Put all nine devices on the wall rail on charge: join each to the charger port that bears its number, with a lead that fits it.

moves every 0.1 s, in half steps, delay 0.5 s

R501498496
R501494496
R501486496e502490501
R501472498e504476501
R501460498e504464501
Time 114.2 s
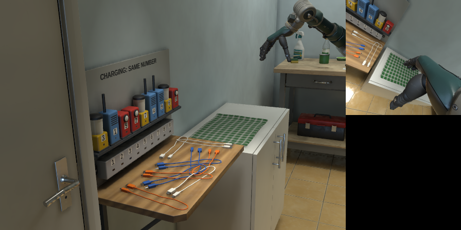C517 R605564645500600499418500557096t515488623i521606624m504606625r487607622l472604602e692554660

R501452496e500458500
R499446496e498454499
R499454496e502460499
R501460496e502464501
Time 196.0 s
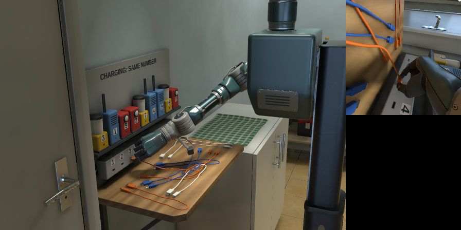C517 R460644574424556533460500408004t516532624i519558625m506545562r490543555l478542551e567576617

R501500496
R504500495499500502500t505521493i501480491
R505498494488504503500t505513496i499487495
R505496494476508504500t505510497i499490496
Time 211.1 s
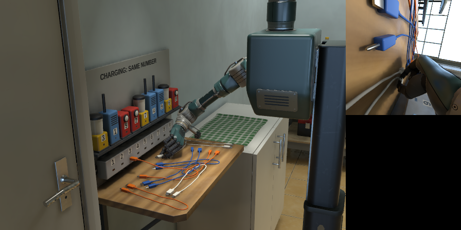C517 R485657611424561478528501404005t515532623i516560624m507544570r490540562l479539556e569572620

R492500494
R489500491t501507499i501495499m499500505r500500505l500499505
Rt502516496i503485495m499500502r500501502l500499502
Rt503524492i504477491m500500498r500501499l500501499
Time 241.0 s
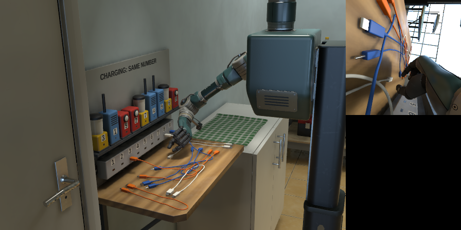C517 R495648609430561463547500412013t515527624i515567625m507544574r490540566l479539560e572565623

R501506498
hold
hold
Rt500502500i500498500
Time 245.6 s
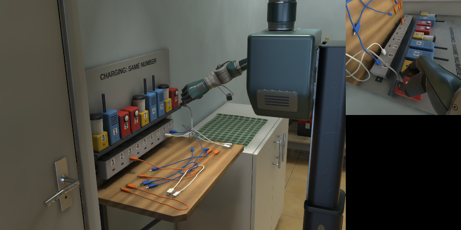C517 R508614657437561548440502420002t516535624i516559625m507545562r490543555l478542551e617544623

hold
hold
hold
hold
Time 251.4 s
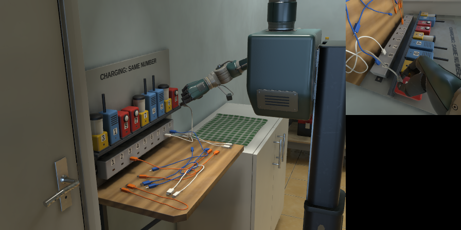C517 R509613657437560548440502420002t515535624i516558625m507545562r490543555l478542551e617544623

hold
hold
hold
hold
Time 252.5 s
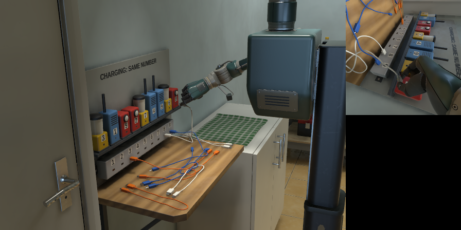C517 R509613657437560548440502420002t515535624i516558625m507545562r490543555l478542551e617544623

hold
hold
hold
hold
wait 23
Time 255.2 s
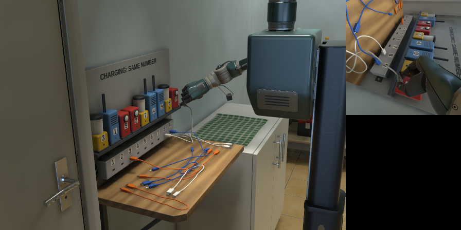C517 R509613657437560548440502420002t516535624i516558625m507545562r490543555l478542551e617544623

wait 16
Ri501491497
hold
hold
hold
hold
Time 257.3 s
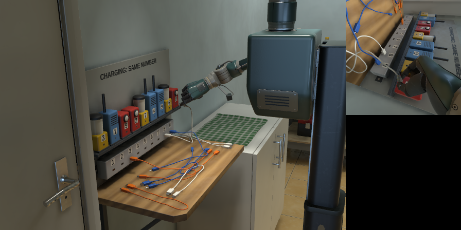C517 R509613657437560548440502420002t516535624i516558625m507545562r490543555l478542551e617544623

hold
hold
hold
hold
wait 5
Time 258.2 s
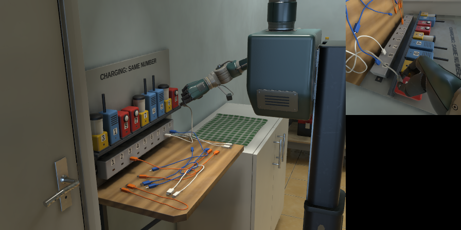C517 R509613657437560548440502420002t516535624i516558625m507545562r490543555l478542551e617544623

hold
hold
hold
hold
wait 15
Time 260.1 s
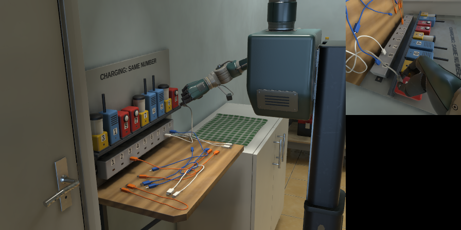C517 R509613657437560548440502420002t516535624i516558625m507545562r490543555l478542551e617544623

hold
hold
hold
hold
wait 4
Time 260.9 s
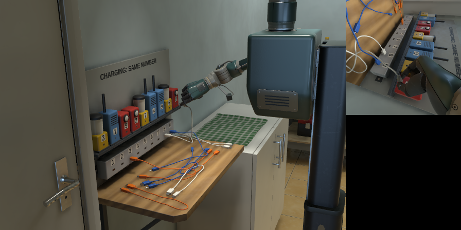C517 R509613657437560548440502420002t516535624i516558625m507545562r490543555l478542551e617544623

hold
hold
hold
hold
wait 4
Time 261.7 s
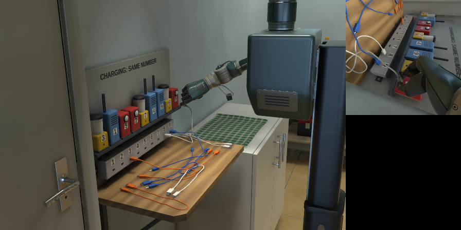C517 R509613657437560548440502420002t516535624i516558625m507545562r490543555l478542551e617544623

hold
hold
hold
hold
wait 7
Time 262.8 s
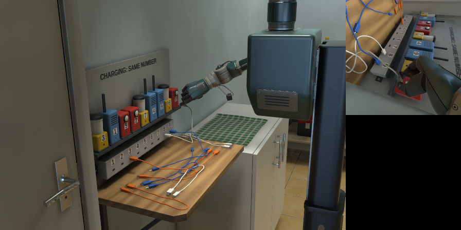C517 R509613657437560548440502420002t516535624i516558625m507545562r490543555l478542551e617544623

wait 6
R494496501495492491500
R491494505486482482500
R488494509485478478500t500510497i502489497e452502516
R489494507486480479500t500509497i502490497
R494494501493488487500t500511496i502488495
R501498496498496493500t500509497i502490496
hold
hold
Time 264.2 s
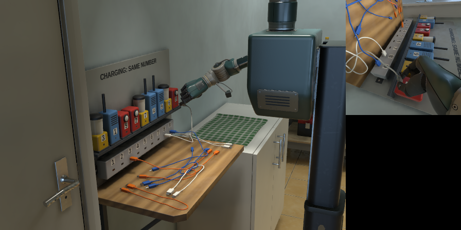C517 R508613658438567541446501416002t516535624i516558625m507545562r490543555l478542551e613545624

Ri501491497
hold
hold
hold
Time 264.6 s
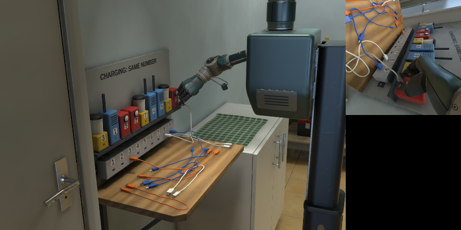C517 R506613659442575531454501411002t515535624i516558625m507545562r490543555l478542551e607545626

hold
hold
Rt500507498
Ri501492498
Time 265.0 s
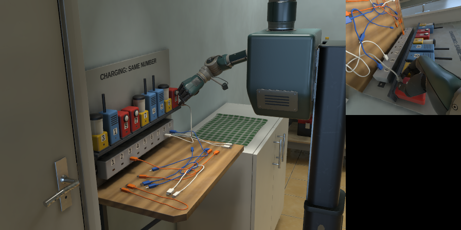C517 R506613659442575531454501411002t515535624i516558625m507545562r490543555l478542551e607545626

Rt500506498i501493498
hold
Rt500505499i501494498m499500501
Rr500500501
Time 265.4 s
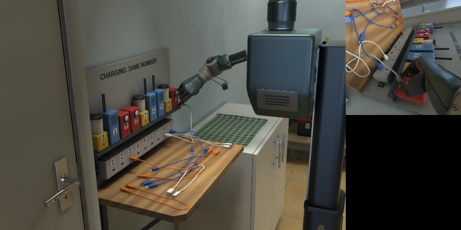C517 R506613659442575531454501411002t515535624i516558625m507545562r490543555l478542551e607545626

hold
Rm500500501l501500501
hold
hold
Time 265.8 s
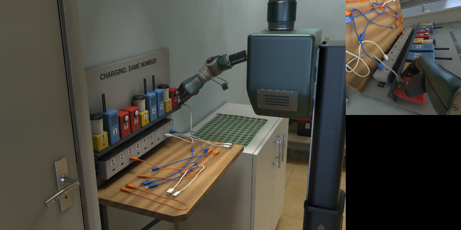C517 R506613659442575531454501411002t515535624i516559625m507545562r490543555l478542551e607545626

Ri500495498
Rm500500501r500499500
Rt501505498
hold
hold
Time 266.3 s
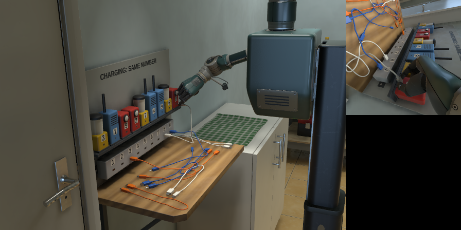C517 R506613659442575531454501411002t515535624i516559625m506545563r490543557l479542551e607545626

hold
hold
hold
hold
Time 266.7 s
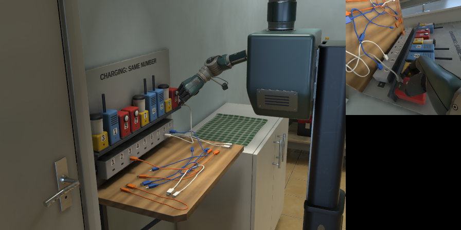C517 R506613659442575531454501411002t515535624i516559625m506545564r490542557l479542552e607545626

hold
hold
hold
hold
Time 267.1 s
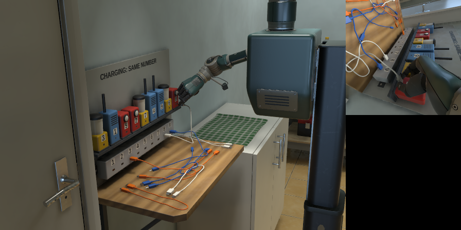C517 R506613659442575531454501411002t516535623i516559625m506545564r490542557l479542552e607545626

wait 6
Rt499505499i501494499
hold
hold
hold
hold
hold
Ri501493498
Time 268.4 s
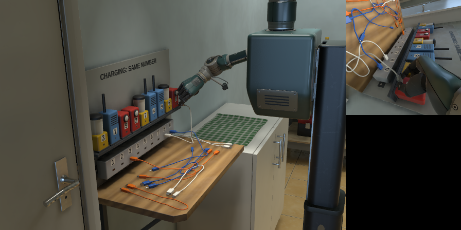C517 R506613659442575531454501411002t516535624i516559625m506545564r490542557l479542552e607545626

hold
hold
hold
hold
hold
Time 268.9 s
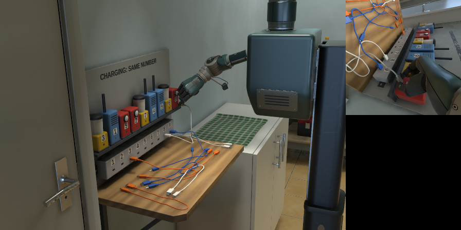C517 R506613659442575531454501411002t515535624i516559625m506545564r490542557l479542552e607545626

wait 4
R498498496503500490500
R495498496505498481500
R492498497504498485500t501507498
R496498499t501506499
R498498499
R498498499
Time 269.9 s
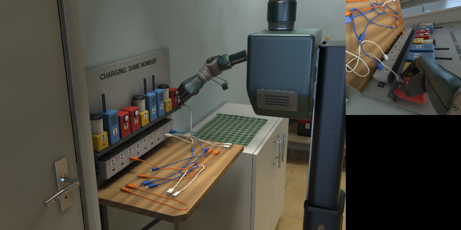C517 R506613659442575531454501411002t515535624i516559625m506545564r490542557l479542552e607545626

R497498500t500506498
R496498499
R494498501
R493498499
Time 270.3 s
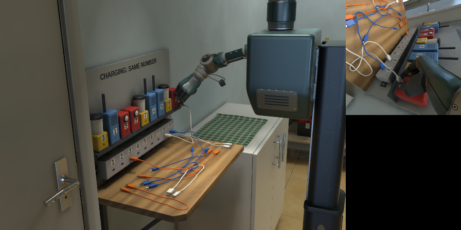C517 R505614659449580532455507411002t515535624i516559625m506545564r490542557l479542552e604544627

Rt499508498i501492498
Rt499509498i501490497m500500499r500501499
Rt499510497i502489496
R498498499t499512496i502487495l500500499
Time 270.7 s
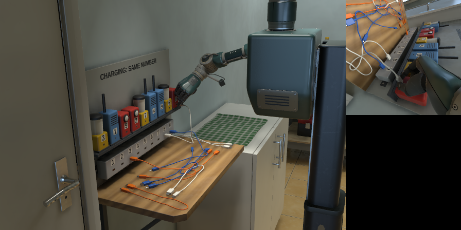C517 R505613659449580532455507411002t516535624i516559625m506545564r490542557l479542552e603545627

Rt499514495i502486494
hold
Ri503486495m500500499
hold
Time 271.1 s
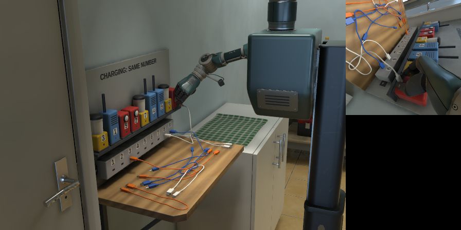C517 R504613659449580532455507411002t517535624i516558626m506545564r490543557l479542552e602545627

R500498500500494500500t499520492i503480491
R500496503500480500500t499521491i503478490
R499494507502476504500t500522491i505477490
R495496506505486509500
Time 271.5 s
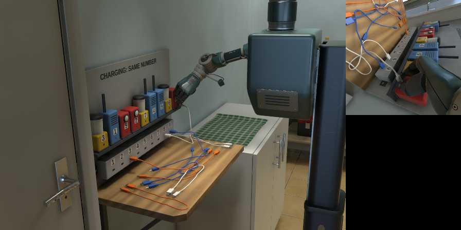C517 R504614660449580532455507411001t517535624i516558625m506545563r490543556l478542551e602545627

R493496505506496512500
R492498507506500515500
R491498508506500512500
R492498507502500507500t498520492
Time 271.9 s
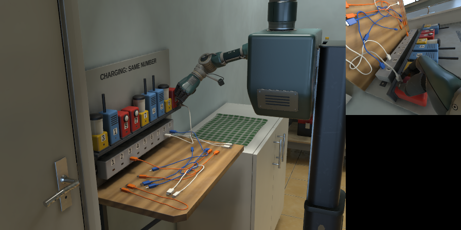C517 R504613660447580527463507407000t516536624i516558625m506545562r490543556l478542551e599546627

hold
hold
hold
R492496504
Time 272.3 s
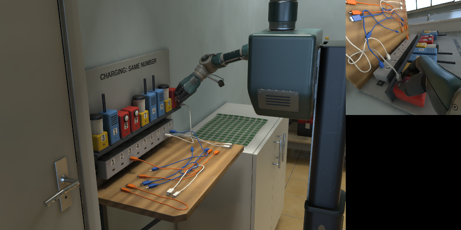C517 R504613661440575527467507406000t518537623i516558625m506545562r490543556l478542551e600546627

R489496507t499529486i507466482
R487496507t500532484i508464479
R485496509t500533483i508463478
R485498509
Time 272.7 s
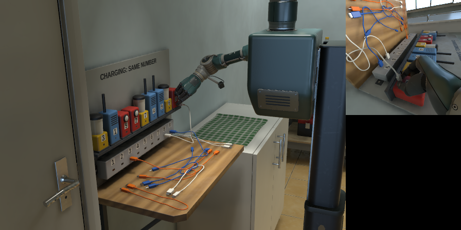C517 R503613661438574527467507406000t517537623i516559625m506545562r490543556l478542551e600547627

Rt499532483
Rt498531484
hold
hold
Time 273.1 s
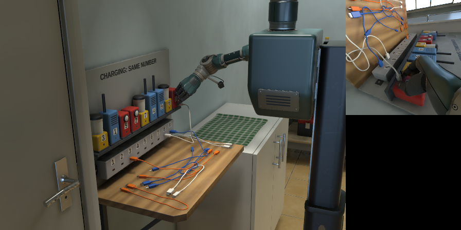C517 R503613661438574527467507406000t518538623i516559625m506545562r490543556l478542551e599547627

hold
hold
hold
R490498503
